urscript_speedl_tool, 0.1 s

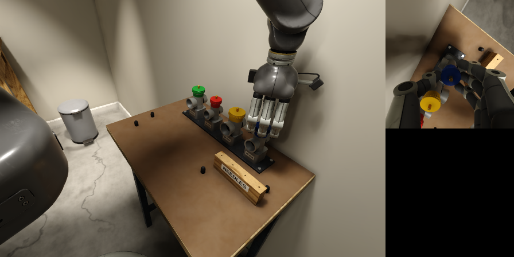R 214 322 445, 3 100 -3, -39 -1 -92, 40, tips 0 -30 176, 30 25 178, 0 33 179, -30 24 177. Camera 458, 2 61 79, 100 -3 0

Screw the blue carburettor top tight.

speedl(in_tool([0.003, 0.012, 0.001, 0.01, 0.01, -0.18]), a=5)
rq_move(193)
set_thumb([0.000, -0.029, 0.000])
set_index([0.000, 0.000, 0.000])
set_middle([0.000, 0.042, 0.009])
set_ring([0.000, 0.000, 0.000])
